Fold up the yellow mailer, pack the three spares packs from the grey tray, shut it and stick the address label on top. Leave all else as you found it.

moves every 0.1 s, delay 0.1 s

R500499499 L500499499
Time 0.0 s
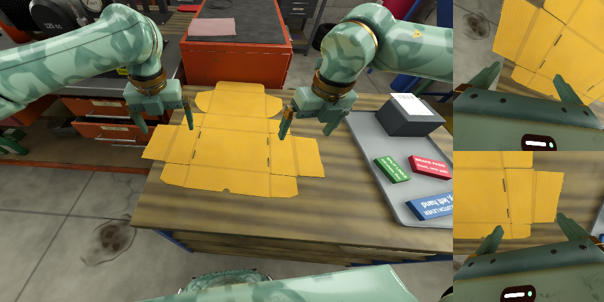C554 R551584323501600499599499511110e615529291 L461584330500600500599500511110e402537289 E493554

B499497497
B495489489
B490479479
B486470470
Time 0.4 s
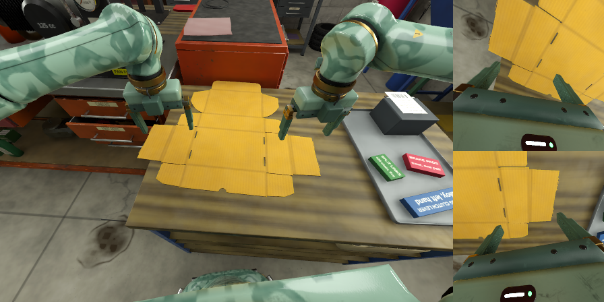C554 R551584323501600499599499511110e614529292 L461584329500600500599500511110e401537288 E493554

R503500499 B483464463
B481461460
B481461460
B482463463
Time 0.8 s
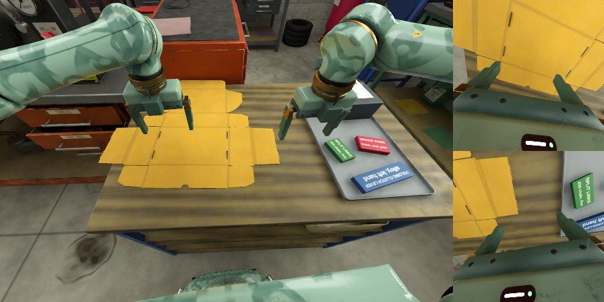C554 R551584323501600499599500511110e611529293 L461584330500600500599500511110e398537288 E493554

B485469469
L499500500 B490478477
B494488487
hold
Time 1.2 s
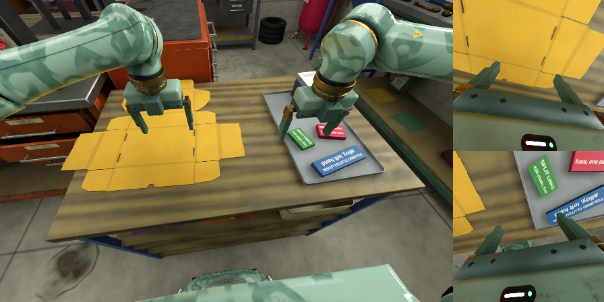C554 R551584323500600499599500511110e613530292 L461583330499600500599501511110e400537289 E493554

hold
hold
hold
hold
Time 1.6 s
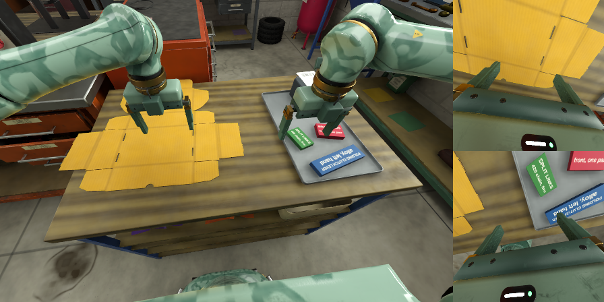C554 R551584323501600499599500511110e615529291 L461584330500600500599500511110e402537289 E493554

hold
hold
hold
L499499501500502500500
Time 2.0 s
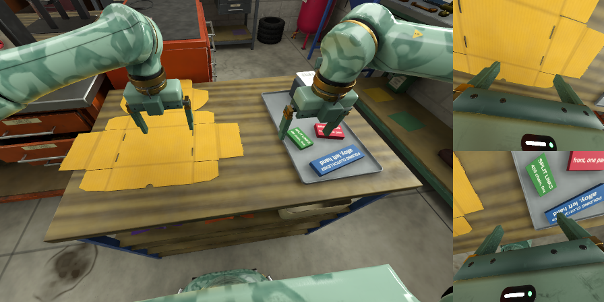C554 R551584323501600499599500511110e615529291 L461584330500600500599500511110e402537289 E493554

L497499504500506500500
L494499507500510500500e500499500
L492499509500514500500e499498499
L489499512501517500500e498499499
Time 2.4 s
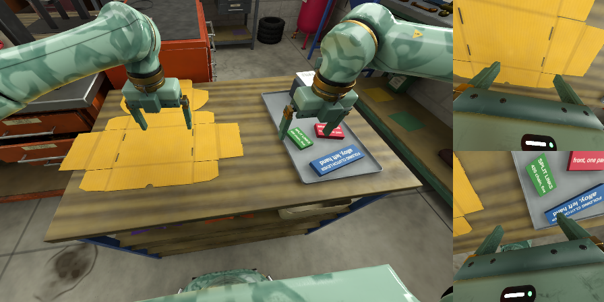C554 R551584323501600499599500511110e615530291 L459583332500600500600500500110e402537289 E493554

L487499514501520500500e498500499
L484498516500523500500e498499499
L483498516500526500500e499499499
L481498516501528500500e498500499
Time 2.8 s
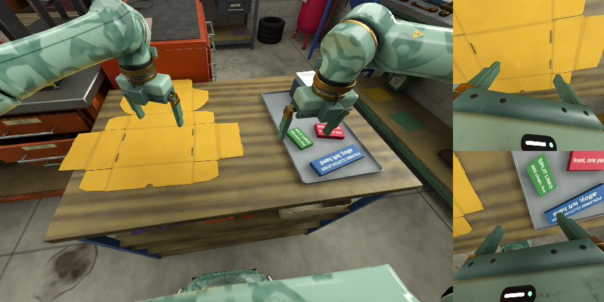C554 R551584323501600499599500511110e615529291 L453583339500600500595500468110e401537289 E493554

L479498517501529500500e498499499
L477499517500530501500e499499499
L477499516500530501500e499499499
L477499514500530500500e498499498
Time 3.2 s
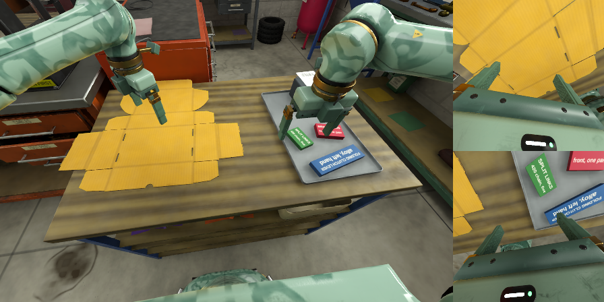C554 R551584323501600499599500511110e615529291 L444583346500600500572500431110e401537289 E493554

L476499512501529500500e497499499
L478499511501526500500e498500499
L480499509500524500500e499500499
L482499507500522501500e499499499
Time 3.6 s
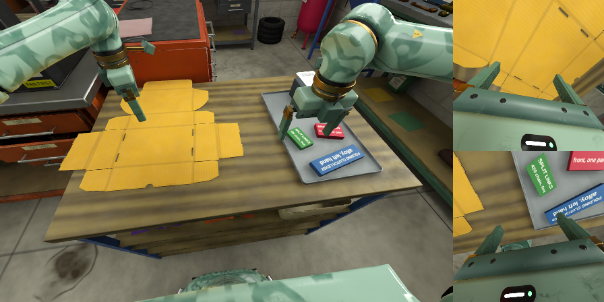C554 R551584323501600499599500511110e615530291 L434582352501600500538500407110e400537288 E493554

L484499506500518501500e499499499
L487499505500514500500e499500499
L490500503500511500500e499500499
L494500501501507500500
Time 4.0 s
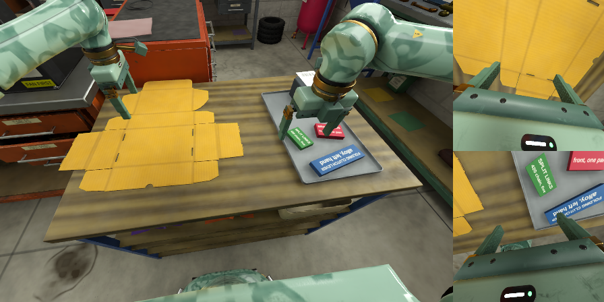C554 R551584323501600499599500511110e615529291 L428582354500600499513499401110e400536288 E493554

hold
hold
hold
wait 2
L500498499
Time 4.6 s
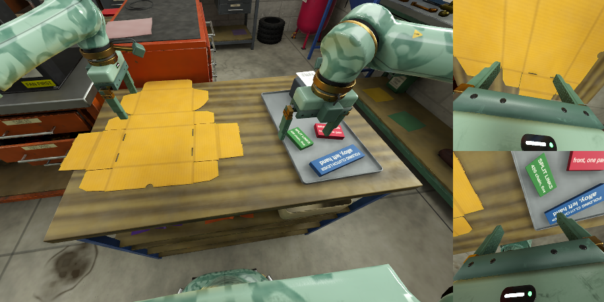C554 R551584323501600499599500511110e615530291 L427582354500600500509500400110e399536288 E493554

hold
hold
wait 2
R497500498499500501500
R493500497498501503500
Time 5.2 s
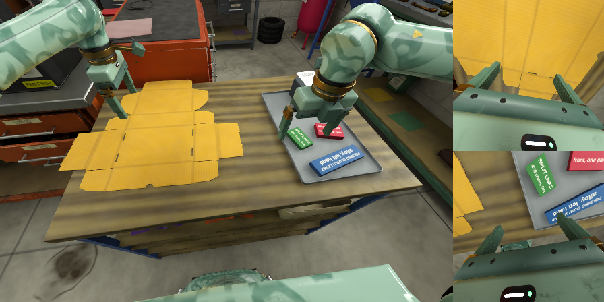C554 R551584323501600499599500511110e615530291 L427582354500600500509500400110e399536288 E493554

R490500496497502504500
R486499494496503505500e497499503
R482499492495503507500e495498504
R477498491494504509500e494499505
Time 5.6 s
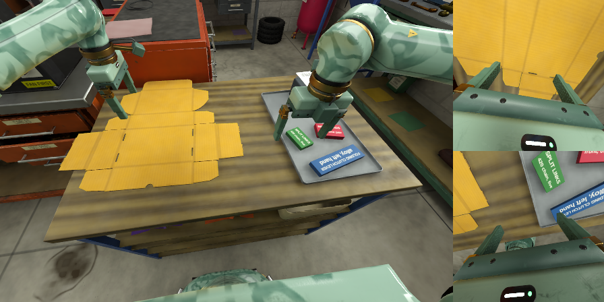C554 R546584322495600495599505509110e614530292 L427582354500600500509500400110e399536288 E493554

R473497489492506510500e495501505
R469496488490507511500e492501507
R465493486488508513500e492502507
R461490484486510514500e492502507
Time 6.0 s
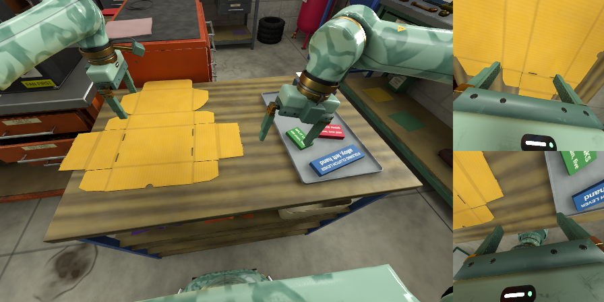C554 R535583317480597484598520499110e611530295 L427582354500600500509500400110e399536288 E493554

R459486484484512515500e491502507
R456482484482513515500e490503508
R453478485479515516500e488505509
R452473486477516516500e487504509
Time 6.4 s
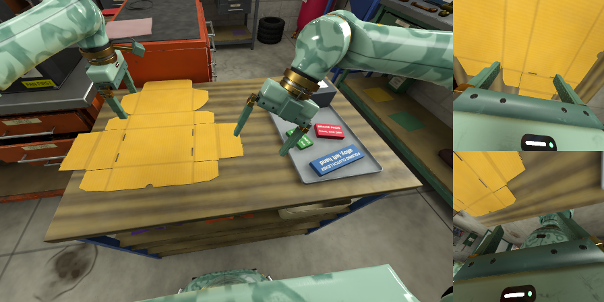C554 R517578311457585469590537476110e607531298 L427582354500600500509500400110e399536288 E493554

R452468489474518515500e486503509
R451463492470520514500e486505509
R451460498466521514500e485506509
R454458504464522513500e484506509
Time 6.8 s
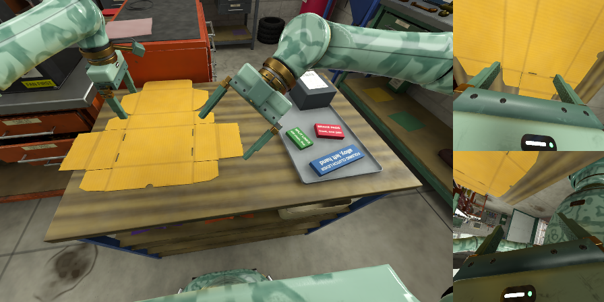C554 R496564306431558456570537439110e601532303 L427582354500600500509500400110e399536288 E493554

R456457511461523511500e483507509
R458458519458523509500e483508509
R460460527454523508500e483508508
R465467533452522506500e483508507
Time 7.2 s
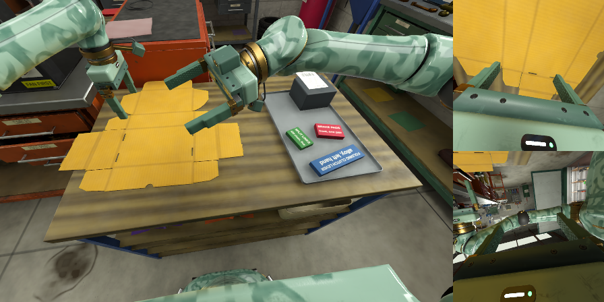C554 R476546311410520461540500408110e593534306 L427582354500600500509500400110e399536288 E493554

R468474538451522504500e482508507
R471484541449521503500e481509507
R474495543447521502500e481510506
R476506544445520500500
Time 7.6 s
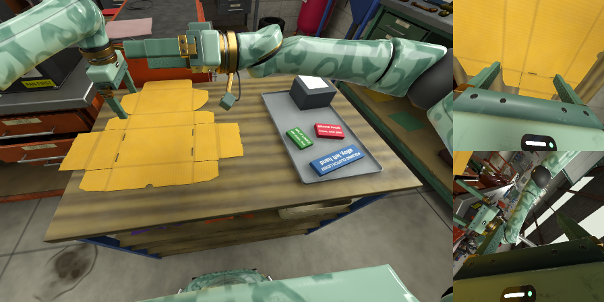C554 R462535327401495487513436424110e585536310 L427582354500600500509500400110e399536288 E493554

R477516541445520497500
R477527535445520495500
R478536527448521492500e473504504
R480543517450521488500e470502504
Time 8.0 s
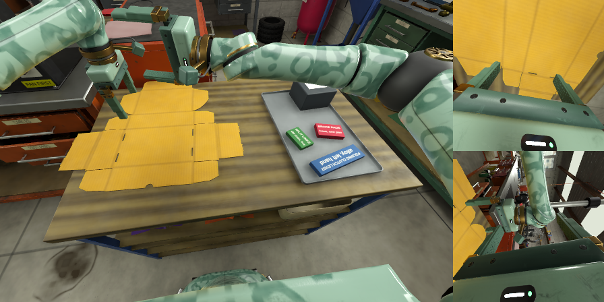C554 R451542344402502520497400494110e575539312 L427582354500600500509500400110e399536288 E493554

R484545504455519486500e470501503
R488547492458518484500e470500501
R493546482460517482500e471498500
R497542474464515481500e472496499
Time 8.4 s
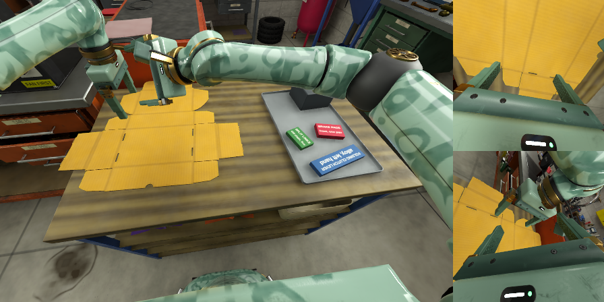C554 R444561347415540533487422562110e562539313 L427582354500600500509500400110e399536288 E493554

R501537469469513480500e472496498
R504529467475511479500e473495497
R507522466480510479500e474494496
R509516468485508480500e475493496
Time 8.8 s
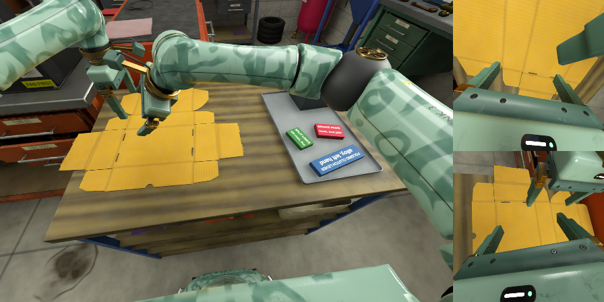C554 R444578335438575521487464592110e550538313 L427582354500600500509500400110e399536288 E493554

R510512470489506480500e476493495
R511509472492505481500e477494495
R511505475494504482500e479494494
R512503478495503483500e481495494
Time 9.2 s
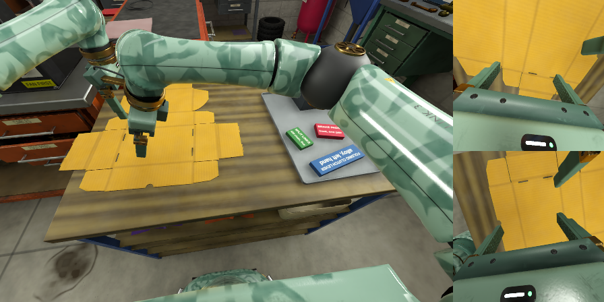C554 R448583322463592510490485598110e540536311 L427582354500600500509500400110e399536288 E493554

R511500481497502485500e483496494
R509499484498501487500e485496494
R508499486498501489500e487496495
R507498488499501491500e489497496
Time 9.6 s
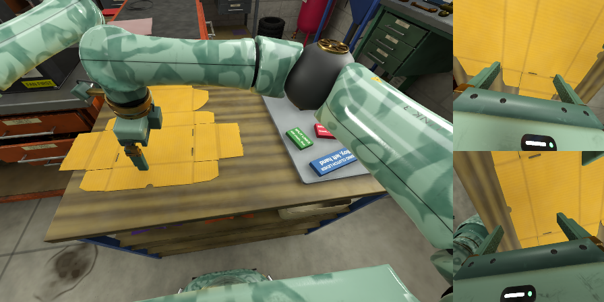C554 R453584314485599506491493599110e533534308 L427582354500600500509500400110e399536288 E493554

R506498490500500492500e491498496
R505497492500500494500e493498497
R503498494500500496500e495499498
R502499497500500497500e496499498
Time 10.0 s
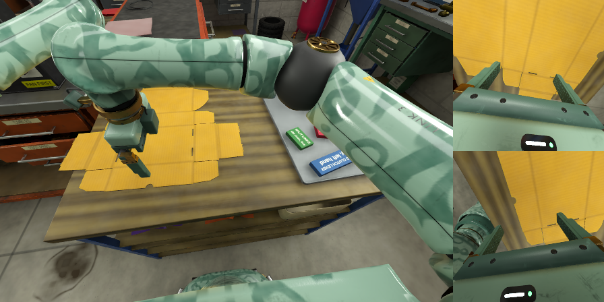C554 R455583309497600505491495599110e529533307 L427582354500600500509500400110e399536288 E493554

hold
R501499499
hold
hold
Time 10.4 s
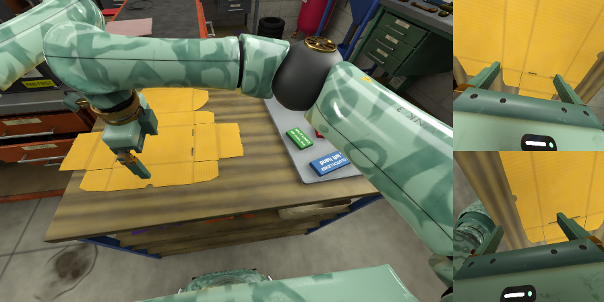C554 R456583309500600505491495599110e528533306 L427582354500600500509500400110e399536288 E493554

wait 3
R500499499
hold
hold
L501500499
R500505499e500500502 L501505500e500506502
R500513500e500503504 L500514500499500500500e498516504
R500521501e500508507 L500523500e496525505
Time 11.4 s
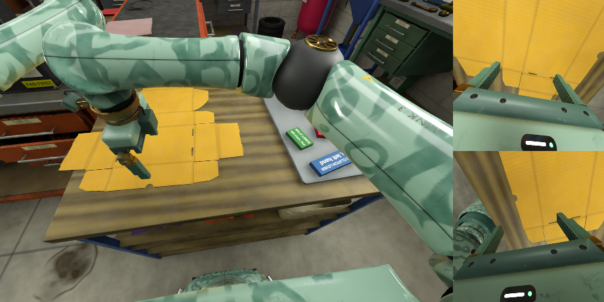C554 R456583308499600505491495599110e528532306 L427582354500600500509500400110e399537288 E493554

R500526501499500500500e500512508 L500526501e494527504
R501523499e500512508 L500523500e493524504
R501519499e500512508 L500518499e492521504
R500517499e499511507 L500517499e492519504
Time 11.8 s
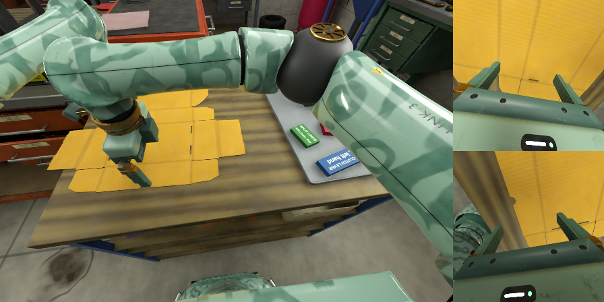C554 R456585304500600504491496600110e529528305 L427585350500600499509499400110e397539285 E493554

R500516499501500500500e499509507 L500515499e492518504
R500509498e499503505 L500507499e492512503
R500501498e499499502
Re501498500 L501497498
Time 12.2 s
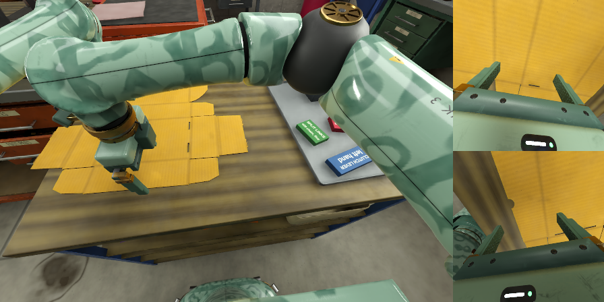C554 R457583299499600505491495599110e529523303 L428582345500600500509499400110e394537282 E493554

hold
L500501499500500500500
hold
E493497
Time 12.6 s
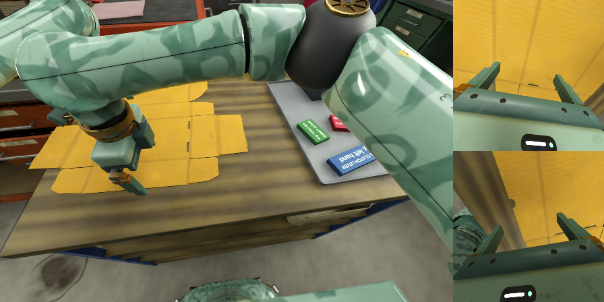C554 R457582299499600505491495599110e529522303 L428581345500600500509500400110e394537282 E493554

R501499499 E477491
E463485
E462484
hold
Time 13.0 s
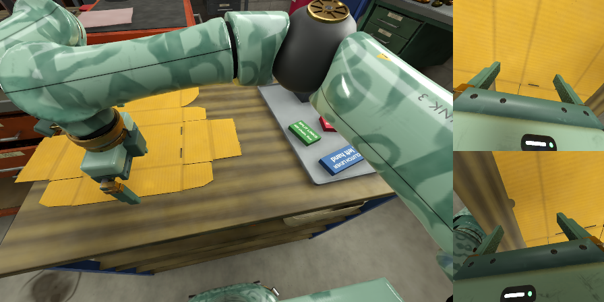C552 R452582295499600505484495599110e524522305 L420582339500600500516500401110e391537273 E489552

hold
hold
hold
hold
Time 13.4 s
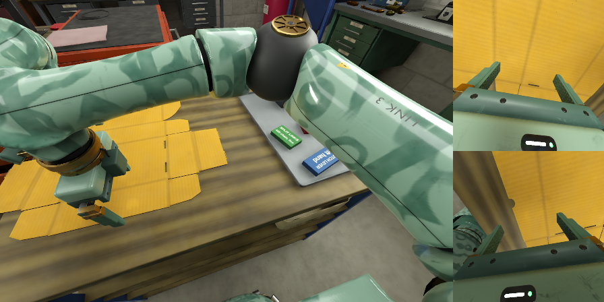C550 R447583290499600505475495597110e517523306 L410582331500600500525500403110e387538263 E484550

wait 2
R501509500500500500470 L500510500500500501490
R501517500 L500519501
R501520501 L500520502
R501518501 L500516501501500500500
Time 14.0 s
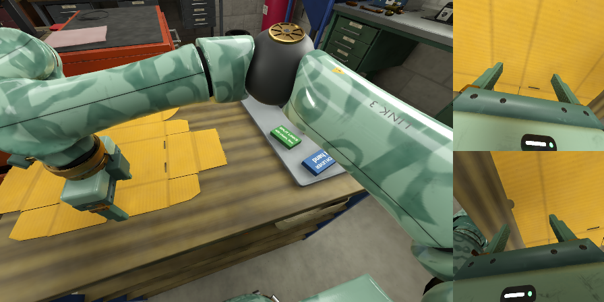C550 R447587290499600505475495597080e517525306 L410587331499600500525500403100e388541263 E484550

R501516501 L500513500
R500513501 L500513499
R500508501 L500513499
L500515499
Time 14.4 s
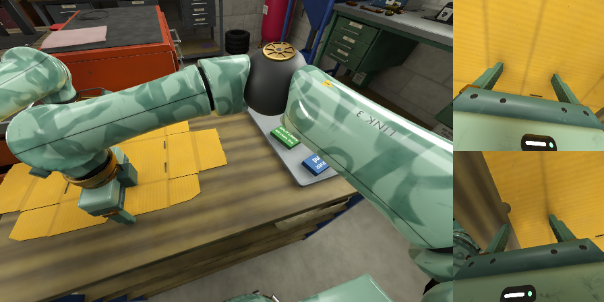C550 R447594291499600505475495597080e517530307 L410593331500600500525500403100e388544263 E484550

R499503504 L500516499
R498503508
R497503512
R496503514
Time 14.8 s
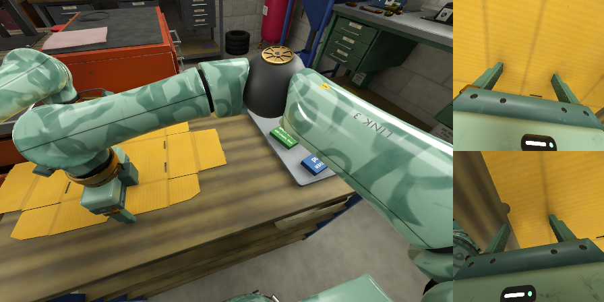C550 R446595292499600503475496597081e516531308 L410593332500600500525500403100e388545264 E484550

R497502511
hold
hold
R497497510
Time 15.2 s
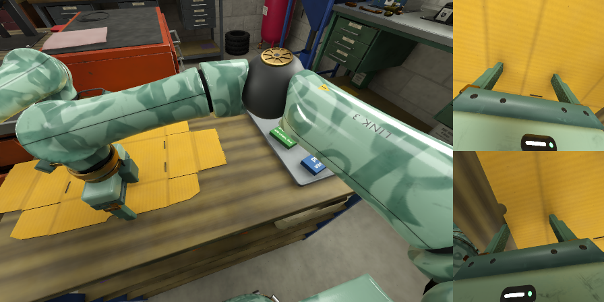C550 R446594294499600503475497597082e516532308 L410593332500600500525501403100e388545264 E484550

R497492511
R496487511
R496485511
R496485513 L500516499500501500500
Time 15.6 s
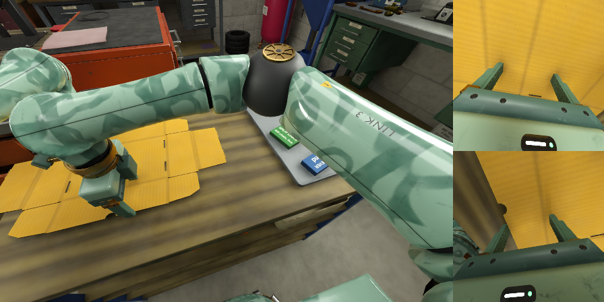C550 R446592294500600503474497597082e516530308 L410593332500600500525500403099e387545264 E484550

R496487512
R498493503504501501500
R501502493
R502514490504501501500
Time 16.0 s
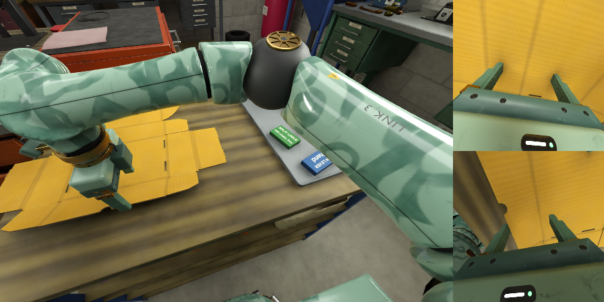C550 R446587295499600504474496597081e516527307 L410593332500600500525500403099e387545264 E484550

R501521493503501501500
R499517500502500501500
R498507505502500501500
R498497508
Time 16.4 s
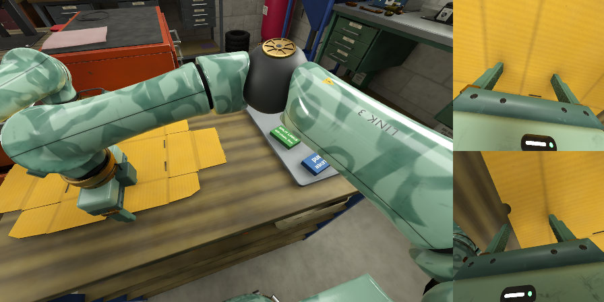C550 R446593292498600509475491596080e516529307 L410593332500600500525500403099e388545264 E484550

R497490509
R497485510
R496483512500500500500
R495481516
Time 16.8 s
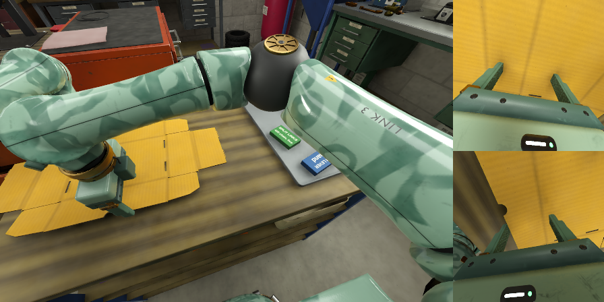C550 R446590295498600509475491596081e516527307 L410593332500600500525500403099e387545264 E484550

R495481519499501500460
R495485518496501499460
R496492516494501498460
R497499510495501499460 L501510499
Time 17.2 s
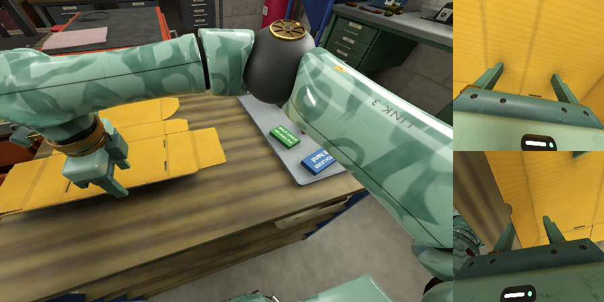C550 R444581299499600504474496597044e516524307 L410593332500600500525500403099e388545264 E484550

R498501505498500500466 L500505499
L500500500
L500497500
R501501499500501500500 L501496500
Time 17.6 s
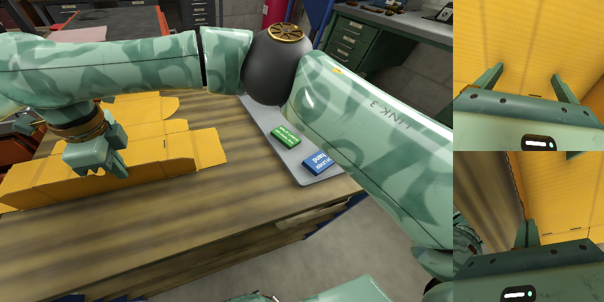C550 R444580301500600500474500597003e516525306 L410592331500600500525500403100e388544263 E484550

hold
hold
hold
hold
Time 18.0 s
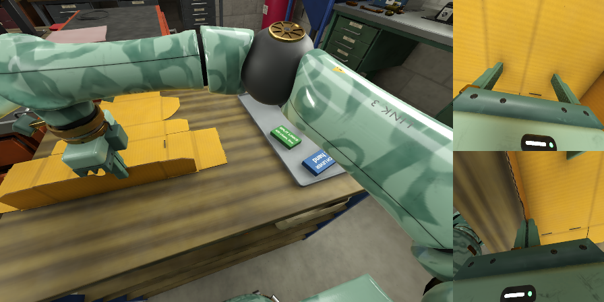C550 R444581301500600501475499597003e517524306 L410591331500600500524500403100e388544263 E484550

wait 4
R505501499 L504501498
R510501498 L509501497500499500500
R517501496 L514501496
R521501495499500500500 L518500495
R523501495499499499500 L520500494500499500500
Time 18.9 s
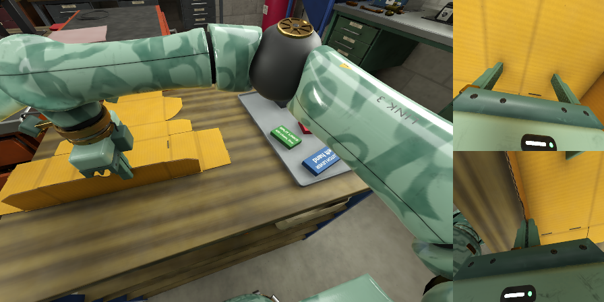C550 R448581300500600501474499597003e520524308 L414592330500600500525500403100e388544263 E484550

R523501496 L520500494
R523501496 L520500494
R522500495499500499500 L520499494500499500500
R518500496 L516499495
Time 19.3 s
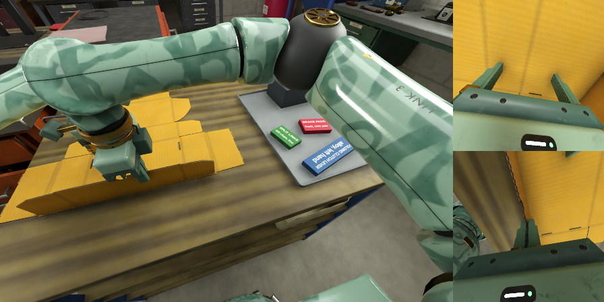C550 R457581299500600501473499596003e528522312 L422592328500600501526501404100e389543264 E484550

R512500497 L511501497
R506500498499500500500 L506509498
R502500499499500500527 L502515499
R500499504500500500500 L500515499
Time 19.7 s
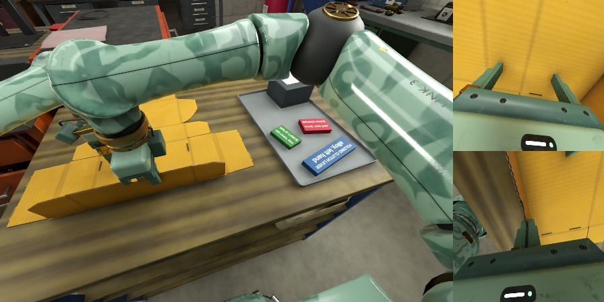C550 R463581297500600501472499596003e533521314 L427593327500600500527501404100e390543265 E484550

R498498510502500501500
R495498515505501502500
R495498516508501502500
R494500517512500503500
